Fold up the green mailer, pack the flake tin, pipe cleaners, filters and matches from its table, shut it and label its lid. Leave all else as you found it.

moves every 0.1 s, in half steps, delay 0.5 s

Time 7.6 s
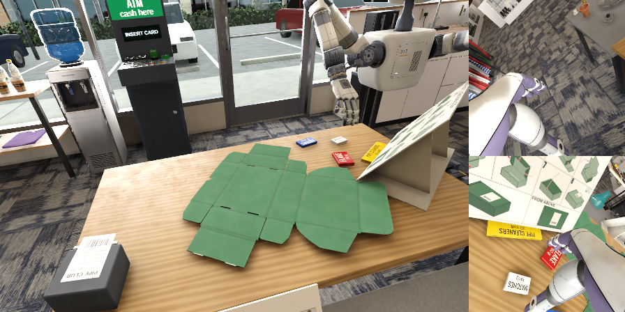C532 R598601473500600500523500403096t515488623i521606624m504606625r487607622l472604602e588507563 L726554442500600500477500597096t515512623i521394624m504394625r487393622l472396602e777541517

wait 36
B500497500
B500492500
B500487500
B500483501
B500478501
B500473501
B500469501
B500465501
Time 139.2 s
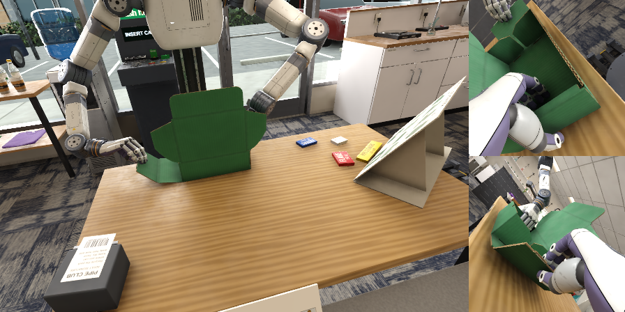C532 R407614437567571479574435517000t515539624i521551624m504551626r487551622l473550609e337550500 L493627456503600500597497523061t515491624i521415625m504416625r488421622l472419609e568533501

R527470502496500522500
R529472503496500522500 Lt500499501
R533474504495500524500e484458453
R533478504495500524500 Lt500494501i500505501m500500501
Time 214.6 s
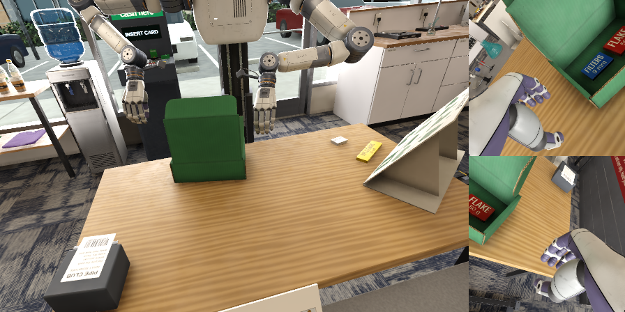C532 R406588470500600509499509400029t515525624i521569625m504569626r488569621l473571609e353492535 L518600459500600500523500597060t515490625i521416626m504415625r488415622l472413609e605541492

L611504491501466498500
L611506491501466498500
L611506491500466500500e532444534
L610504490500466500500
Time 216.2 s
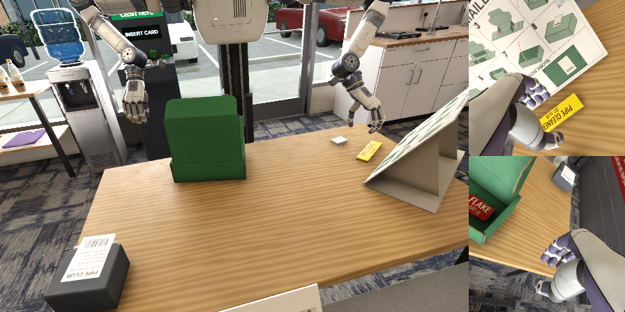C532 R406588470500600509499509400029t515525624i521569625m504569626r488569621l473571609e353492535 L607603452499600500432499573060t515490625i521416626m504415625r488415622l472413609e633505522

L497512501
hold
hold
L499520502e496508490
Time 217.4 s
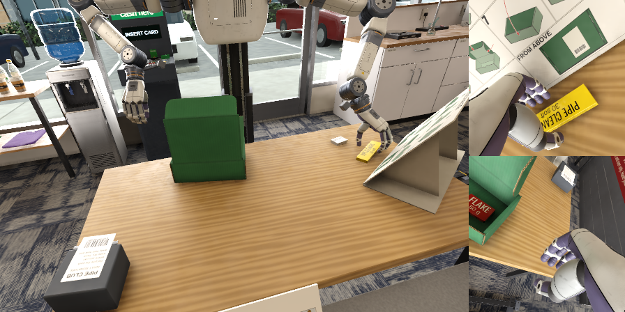C532 R406588470500600509499509400029t515525624i521569625m504569626r488569621l473571609e353492535 L616625452500600501428499569059t515490625i521416626m504415625r488415622l472413609e630516517

Lt500496500i500506500m500505500r500505500l500504500
Lt500496500i500506500m500505500r500505500l500504500
Lt500495500i500506500m500505500r500505500l500504500
Lt500500499i500501500m500505500r500505500l500504500
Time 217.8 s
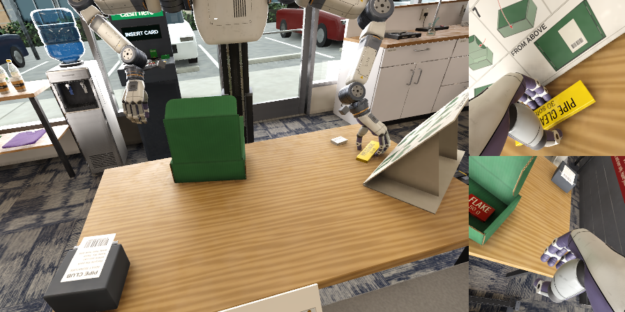C532 R406588470500600509499509400029t515525624i521569625m504569626r488569621l473571609e353492535 L616628452500600500427500569048t515485625i521422626m504422625r488421622l473420609e629519516

Lt500496499i500502499m500501499r500506500l500507500
L500496500t500491498i500504499
L500474500t500486498i500506499m500500499r500501500
L500444500t500486498i500506499m500502500r500501499
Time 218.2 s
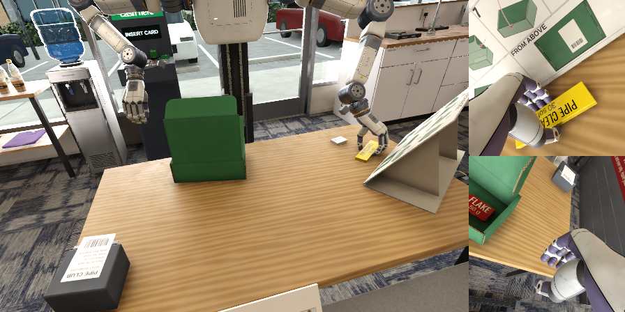C532 R406588470500600509499509400029t515525624i521569625m504569626r488569621l473571609e353492535 L616628452500600500427500569038t515481625i521428626m504428625r488428622l473425609e629519516

L496414499i500507499r500502499
L487402501t500489498m500503499
L462414502500504500500r500502499
L438438505499510502500
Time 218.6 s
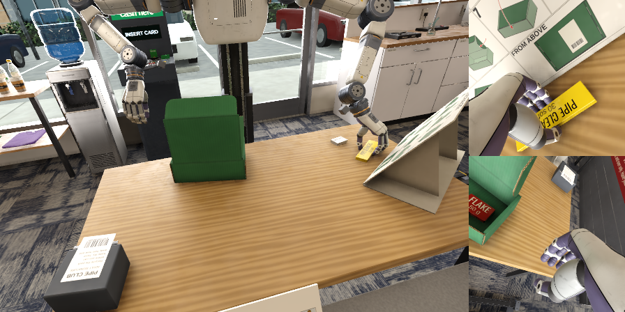C532 R406588470500600509499509400029t515525624i521569625m504569626r488569621l473571609e353492535 L616627452500600501427500569037t516481624i521429625m504429625r488431622l472432609e629519517

L426466507499522502500t499489498
L422486506500532500500
L409496507500536500500
L395498510500536500500
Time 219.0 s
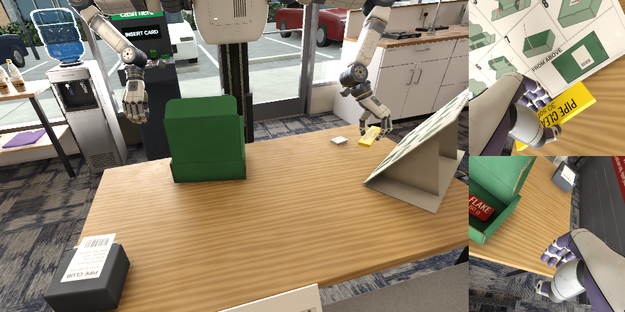C532 R406588470500600509499509400029t515525624i521569625m504569626r488569621l473571609e353492535 L614609452500600500428500569035t516480624i521429626m504429625r488430622l473432609e632508520

L388496511502536501500e487534473
L389496509502534501500e487536469
L387494507500534500500e481544467
L386496510500536500500e477548467
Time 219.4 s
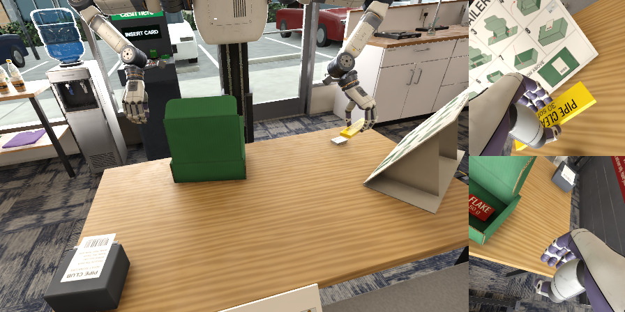C532 R406588470500600509499509400029t515525624i521569625m504569626r488569621l473571609e353492535 L599603453500600500441500581035t515480624i521429626m504429625r488430621l473432609e633506521

L386496510499536502500e471550465
L388498511499534502500e466552461
L390496510500534500500
L389496509500534500500
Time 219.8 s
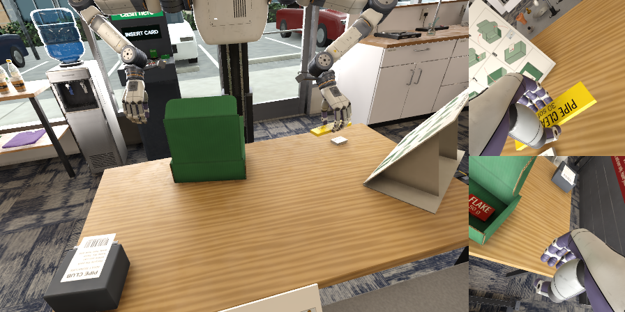C532 R406588470500600509499509400029t515525624i521569625m504569626r488569621l473571609e353492535 L575602455500600500463500593035t515480624i521429626m504429625r488430621l473432609e631513516

L387494509499534502500
L391496508501534503500e446546451
L396496508502536501500e447536449
L403496506500534500500e446532453
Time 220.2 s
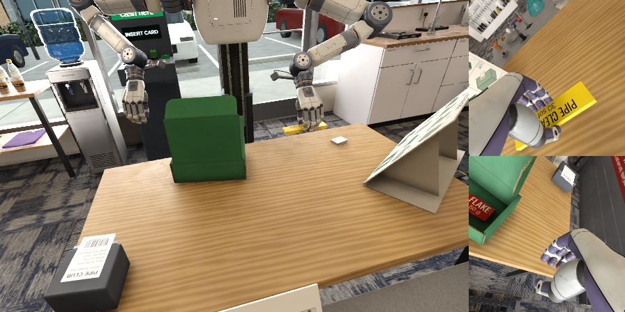C532 R406588470500600509499509400029t515525624i521569625m504569626r488569621l473571609e353492535 L554601457500600500485500599035t515480624i521429626m504429625r488430621l473432609e625524509

L402498504e428544454
L394498501500500500500e406560454
L389498497500490500500e388562457
L386498495499488502500e379556463
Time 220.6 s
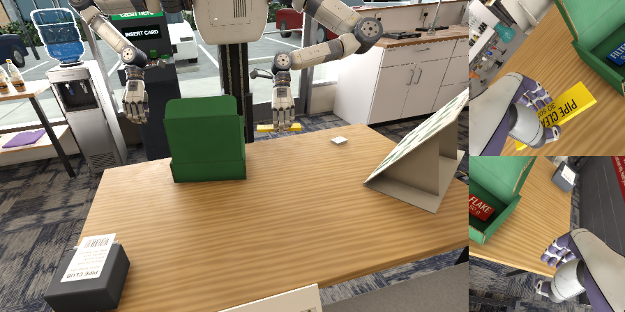C532 R406588470500600509499509400029t515525624i521569625m504569626r488569621l473571609e353492535 L528600459500600500514500599035t515480624i521429626m504429625r488430621l473432609e614535499

L388498494499486502500e378546471
L388500494500486500500e373538479
L390502490500484500500e370530485
L395504484500482500500e376522492
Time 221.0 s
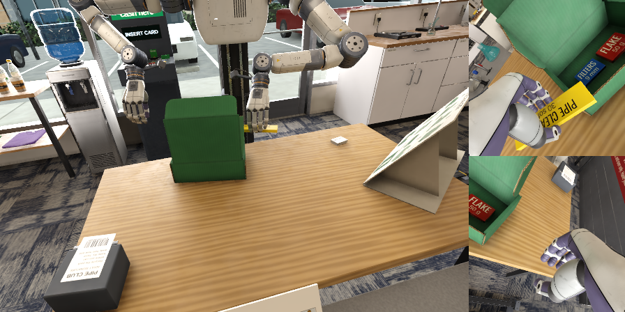C532 R406588470500600509499509400029t515525624i521569625m504569626r488569621l473571609e353492535 L506599459500600500523500597035t515480624i521429626m504429625r488430621l473432609e599545489

L415516460500484500500e402508491
L442534436500488500500e433496490
L474562431497492501500e463498496
L493582443499496502500
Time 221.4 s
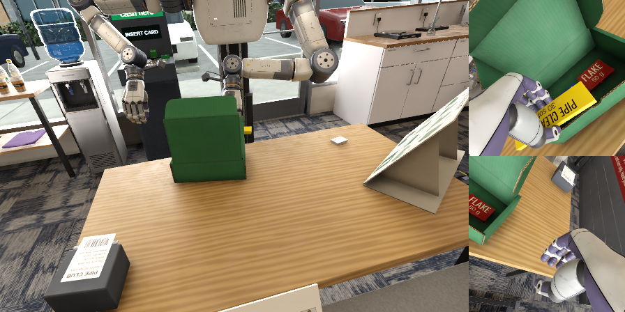C532 R406588470500600509499509400029t515525624i521569625m504569626r488569621l473571609e353492535 L482599458500600500513500599035t515480624i521429626m504429625r488430621l473432609e573555482

L503582467499498502500
L504562484
L503542497
L503528499
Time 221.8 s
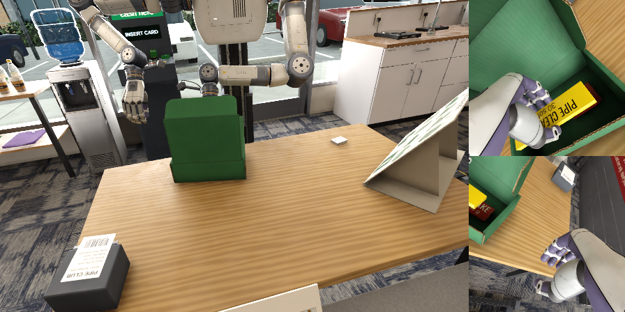C532 R406588470500600509499509400029t515525624i521569625m504569626r488569621l473571609e353492535 L466604448500600501502499600035t515480624i521429626m504429625r488430621l473432609e552557480

L501516498
L500510500t499492499i499505499r500501500
Lt500497500i500502500m500501500
Lt500501500i500499500m500499500r500499500l500499500
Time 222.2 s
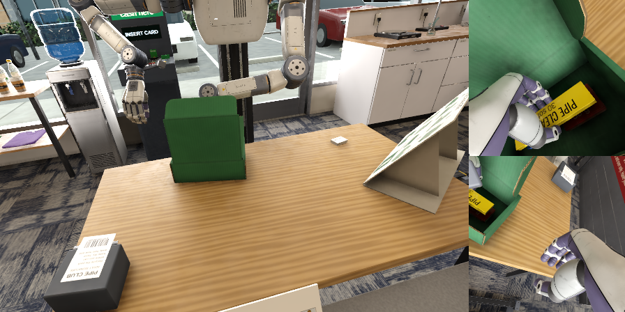C532 R406588470500600509499509400029t515525624i521569625m504569626r488569621l473571609e353492535 L466620442500600500501500600035t515480624i521429626m504429625r488430621l473432609e548559482

Lt500503500i500497500m500496500r500497500l500496500
Lt500505500i500495500m500494500r500494500l500494500
Lt500507499i500490499m500492500r500490500l500486500
Lt500504500i500492500
